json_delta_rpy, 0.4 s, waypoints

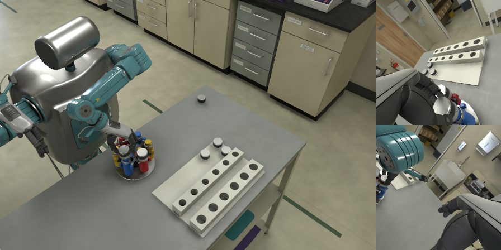R 300 -314 322, 0 0 -100, 100 -1 0, 96, tips 15 -12 123, 21 106 124, 4 106 125. L 437 -92 171, 0 0 -100, -69 -72 0, 32, tips 15 -23 124, 21 -70 125, 4 -70 125. Base. Camera 1035 -568 1016, -40 59 -70, 83 56 1

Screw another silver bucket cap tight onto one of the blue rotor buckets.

{"right": {"position": {"x": -0.2, "y": 0.2, "z": 0.2}, "thumb": {"thumb_x": 0.0, "thumb_y": 0.1, "thumb_z": 0.0}, "index": {"index_x": 0.0, "index_y": -0.1, "index_z": 0.0}}, "left": {"position": {"x": 1.5, "y": -0.2, "z": -7.7}, "rotation": {"roll": 0.9, "pitch": -0.1, "yaw": 0.0}, "grip": 0.17, "thumb": {"thumb_x": 1.6, "thumb_y": -18.9, "thumb_z": -4.7}, "index": {"index_x": -1.0, "index_y": 12.3, "index_z": -3.1}, "middle": {"middle_x": 0.5, "middle_y": 7.4, "middle_z": -2.3}}, "base": {"forward": -0.1, "left": 0.0, "turn_left": 0.0}}
